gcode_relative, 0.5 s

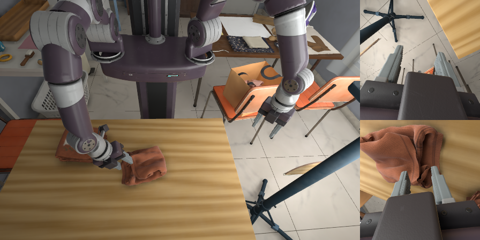R 428 -122 852, -11 36 -92, 26 -89 -38, 40. L 372 408 989, 1 1 -100, -71 -70 -1, 60. Base. Camera 759 20 1528, -62 11 -78, 7 99 8

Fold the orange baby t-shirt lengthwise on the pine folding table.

T1 G91 G1 X1.3 Y9.6 Z27.2 A-9.2 B-3.0 C0.0 S50.3
